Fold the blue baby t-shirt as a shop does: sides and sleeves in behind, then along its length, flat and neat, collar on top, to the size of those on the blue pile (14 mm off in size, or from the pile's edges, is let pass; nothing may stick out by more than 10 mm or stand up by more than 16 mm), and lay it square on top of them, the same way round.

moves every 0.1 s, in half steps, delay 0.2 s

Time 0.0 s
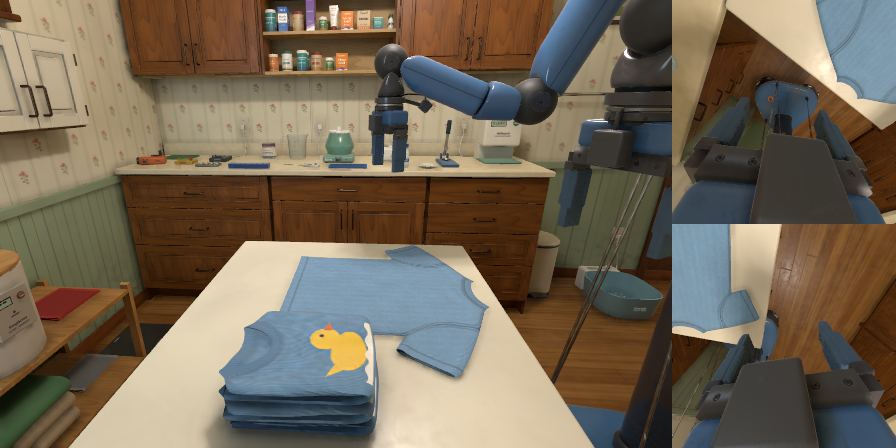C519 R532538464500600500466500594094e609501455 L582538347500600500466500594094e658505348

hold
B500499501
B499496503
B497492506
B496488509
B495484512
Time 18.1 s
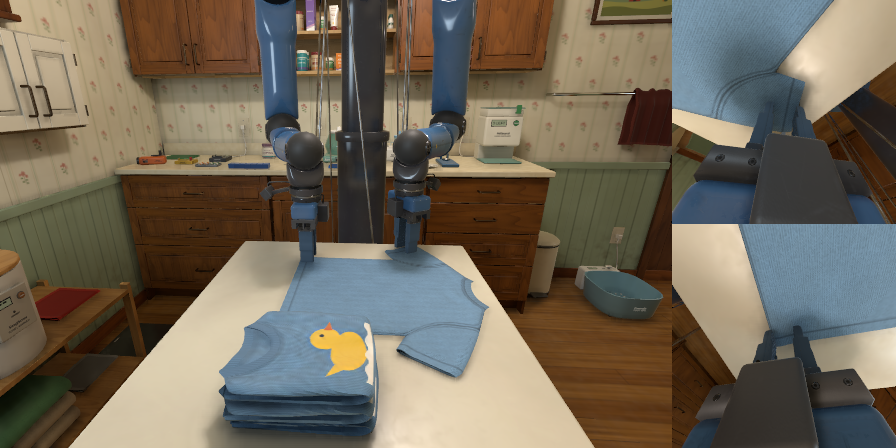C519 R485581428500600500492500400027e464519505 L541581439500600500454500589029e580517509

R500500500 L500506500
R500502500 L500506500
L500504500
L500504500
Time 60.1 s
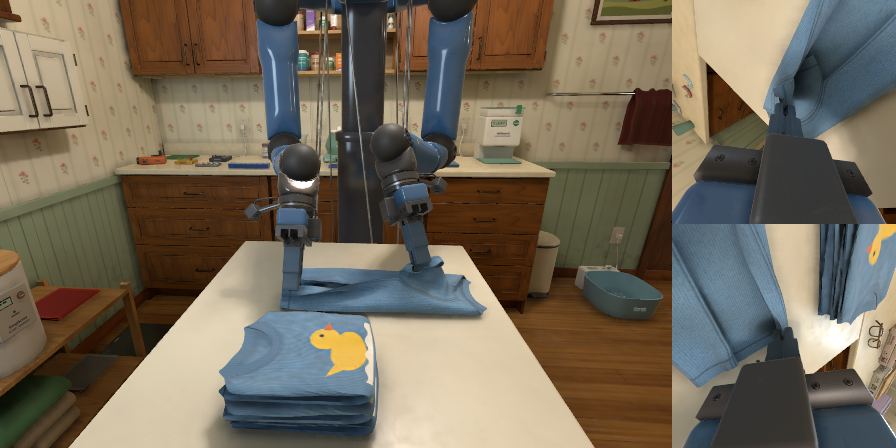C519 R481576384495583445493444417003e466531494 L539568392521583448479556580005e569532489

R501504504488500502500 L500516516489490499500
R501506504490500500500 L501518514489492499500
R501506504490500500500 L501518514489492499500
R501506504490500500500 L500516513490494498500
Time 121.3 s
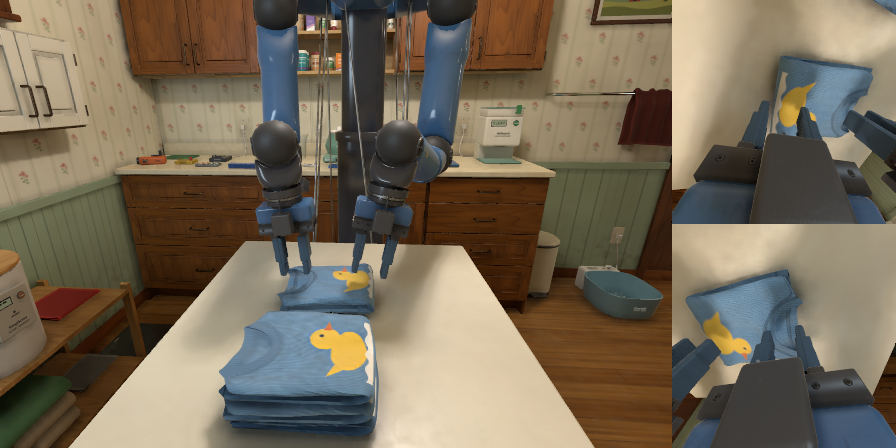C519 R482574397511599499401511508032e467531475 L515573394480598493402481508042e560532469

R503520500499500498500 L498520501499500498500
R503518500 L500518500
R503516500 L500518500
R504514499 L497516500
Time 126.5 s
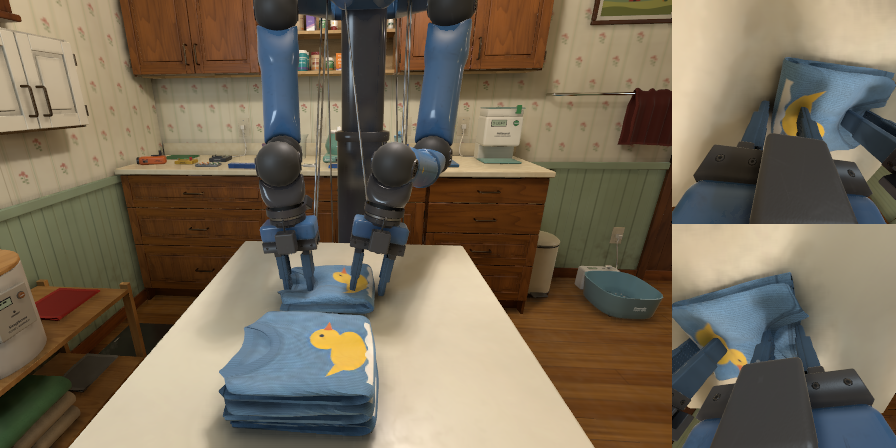C519 R484582396511599499401511508032e467531476 L515582394481598493402482508042e560532470

R502506499502500499497 L497504500501500502496
R503506500502500499500 L497506500500500503500
R503506500500500497500 L494506499501500504500
R504504499499500496500 L492506499499500506500
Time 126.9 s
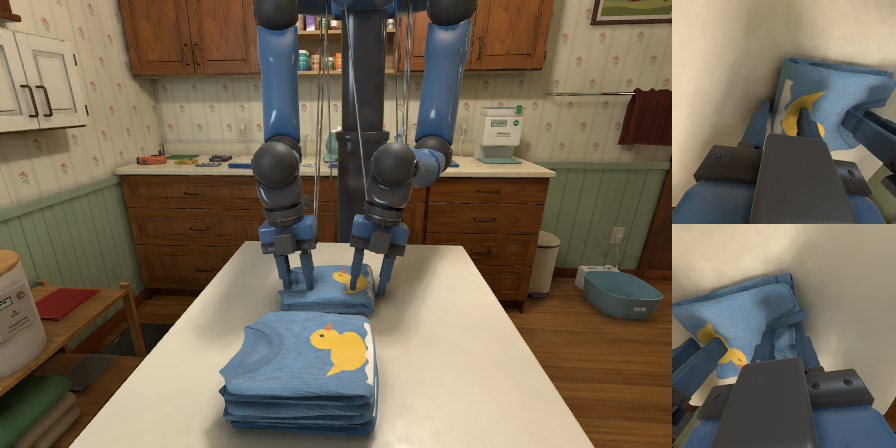C519 R484582396513599499401513508032e467531476 L515582394481598493402482508042e560532469

R504504499501500494497 L492504499499500506497
R504506499 L492504499501500507500
R503506500501500494497 L492504499501500507497
R503504500 L492504499500500510500
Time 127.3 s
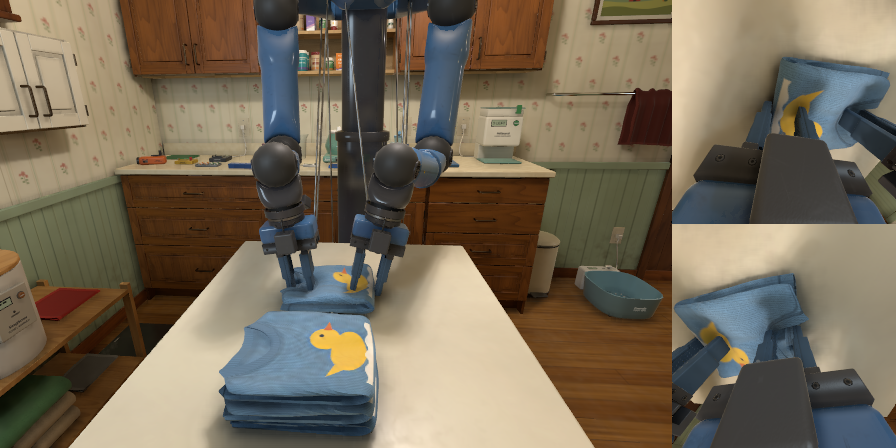C519 R485582396516599498402516508026e467531476 L514582394479597493402479508035e560532470

R503504500501500494497 L493504501500500510497
R504504499499500493500 L492504499500500510500
R504504499499500493497 L492504499500500510497
R504504499 L490504500
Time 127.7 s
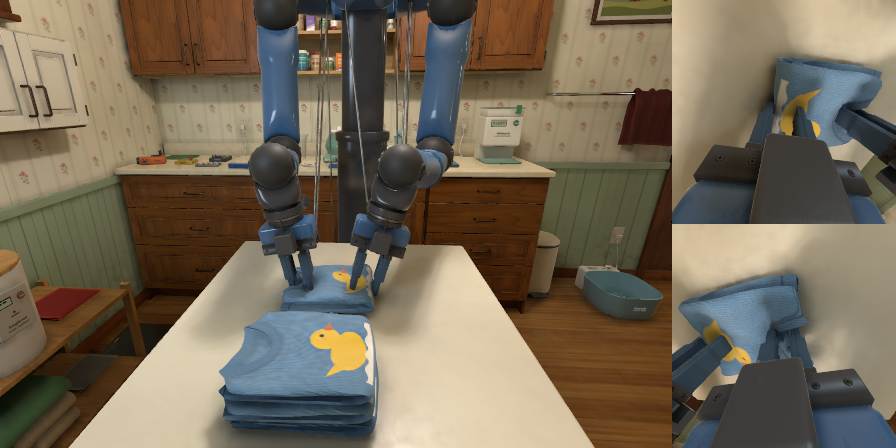C519 R485582396519598498402519508021e466532476 L513582394473596494404474508030e561532470

R503504500500500497497 L492502499500500503497
hold
R502504499502500499497 L496502498500500503497
hold
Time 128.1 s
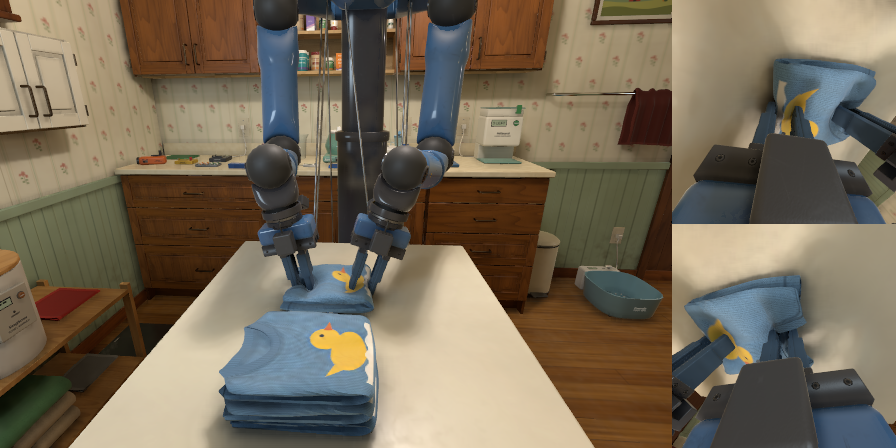C519 R486582396522598498403522508015e466532477 L512582394470595494405470508025e561533471

L500502500500500500497
hold
L500500500500500500497
hold
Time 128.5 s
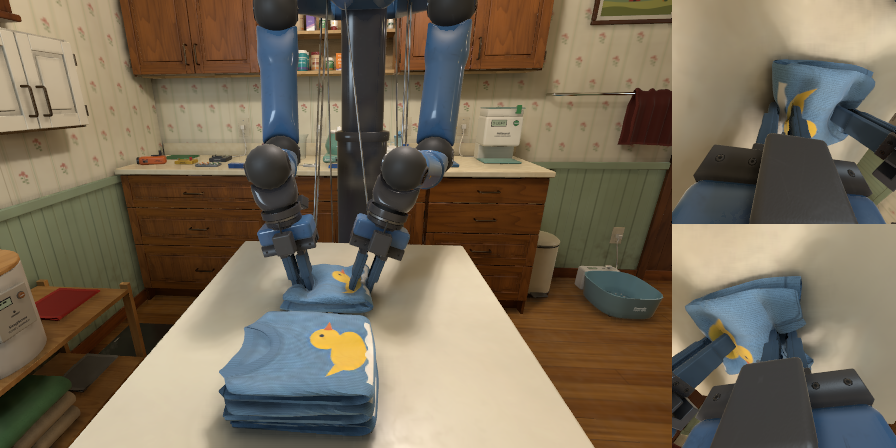C519 R486582396523597498403523508012e466532476 L511582394469595494405469508019e561533471

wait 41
R500504500500500500497 L500502500500500500497
R503502500
L497502500
R504502499 L497502500500500500497
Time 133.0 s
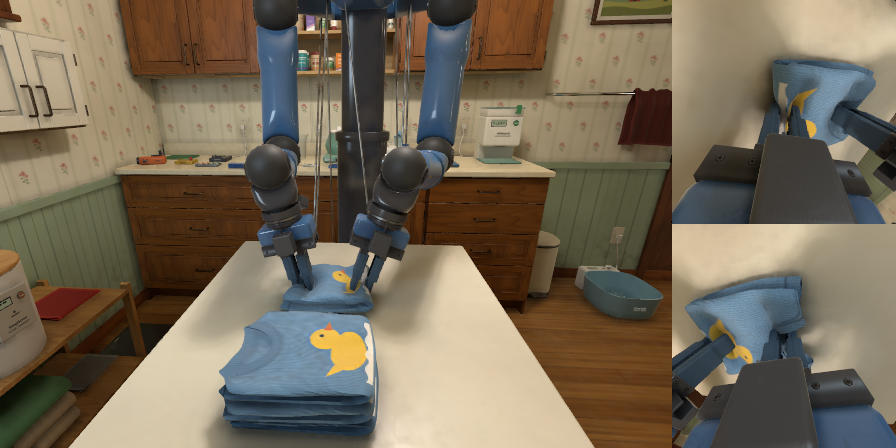C519 R486582396523597498403523508012e466532476 L511582394469595494405469508017e562533471

R504502499500500500497 L499504498500500500497
hold
R503504500 L499504498500500500497
hold
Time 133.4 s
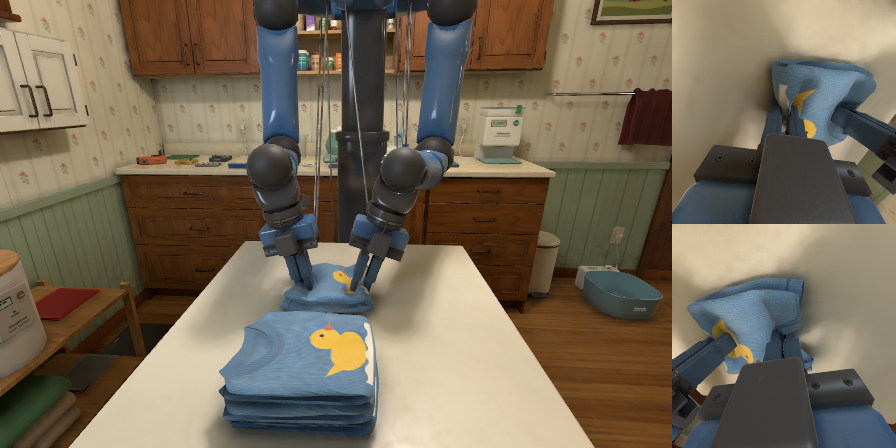C519 R487582396522597498403523508007e466532476 L511582394469595494405469508012e561533471

L500504500500500500497
R500504500
hold
hold
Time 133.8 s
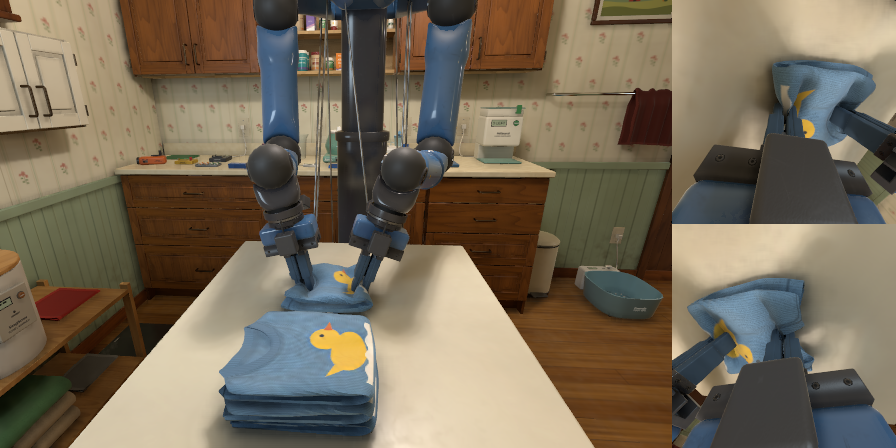C519 R487582396522597498403523508007e466532476 L511582394468595494405469508008e561533471

hold
hold
hold
L497506500
R500502500
L500504500
R500504500
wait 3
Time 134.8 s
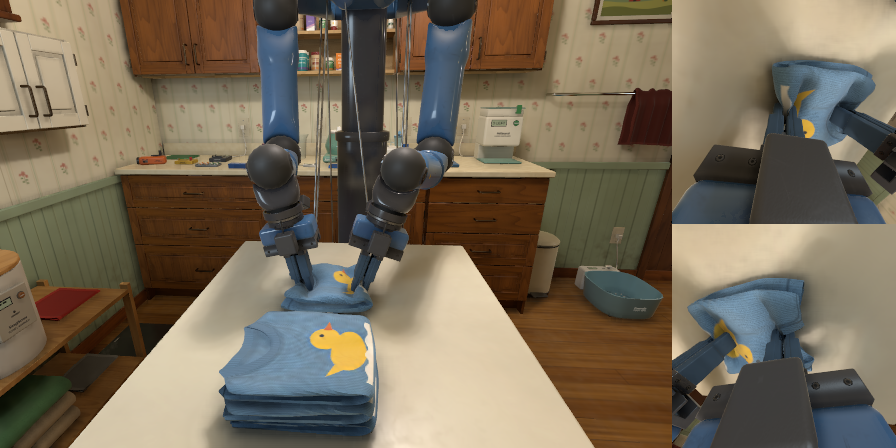C519 R487582396523597498403523508007e466532476 L511582394468595494405469508008e561533471

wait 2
R500500500 L500502500
R502496499 L499498498
R500494497 L499494498
R500490497 L500492497
R499488498500500500497 L500490497
R500488500 L500488497
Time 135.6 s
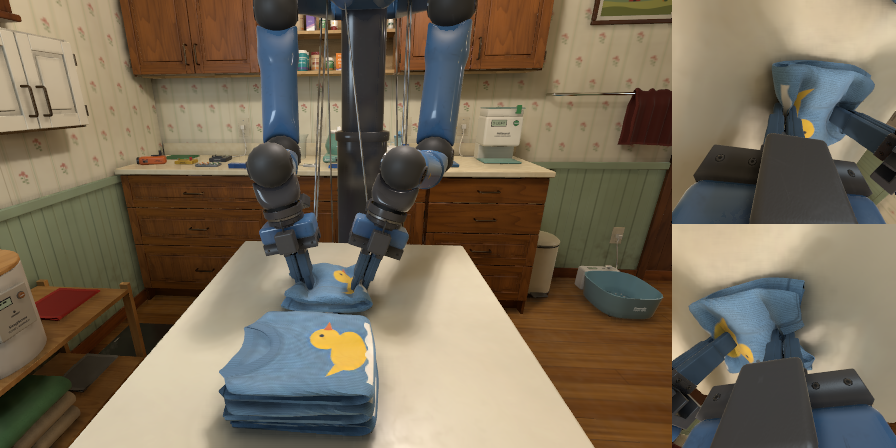C519 R487581396522597498403523508007e466532476 L511581394468595494405469508007e561533471

R502486499 L499486498
R500486497 L499486498
R499488498 L499486498
R500490500 L502488499
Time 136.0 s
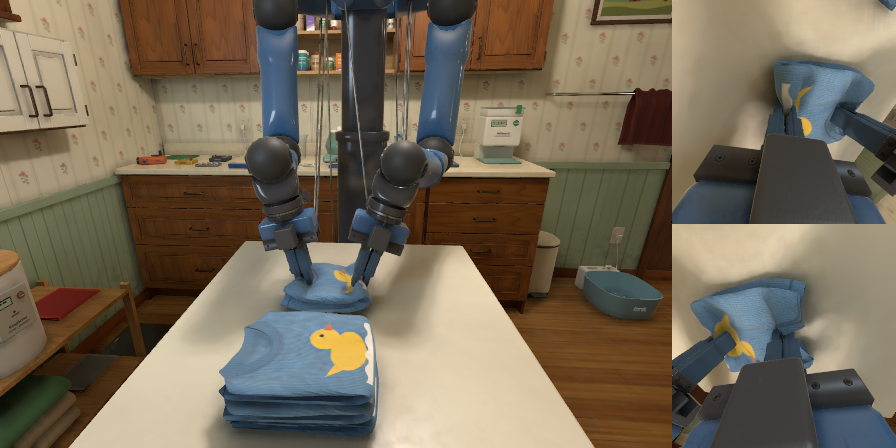C519 R487578395522597498403523508006e466531475 L511579393469595494405469508007e561532470

R500490500500500500506 L502490499
R500492500 L500492500
R500496500
R500498500
